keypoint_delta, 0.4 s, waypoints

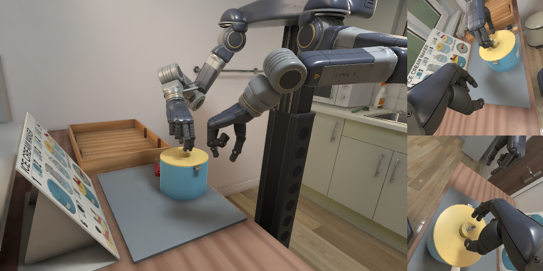R -47 273 744, 2 100 -1, 37 -2 -93, 51, tips 15 14 124, 23 80 126, 7 80 125, -10 41 62, -22 39 56. L 63 226 555, 0 100 0, 88 0 -47, 16, tips 15 -25 125, 15 -69 126, 6 -43 74, -10 -40 66, -21 -39 59. Base. Camera 445, 2 31 95, 100 -5 0

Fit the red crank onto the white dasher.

R492460509512500494485500506t500505500i500495500m500495500r500501503l501500504 L500500500496500503504500498t500501500i500500500m500500500r500499499l500500500 B500500500
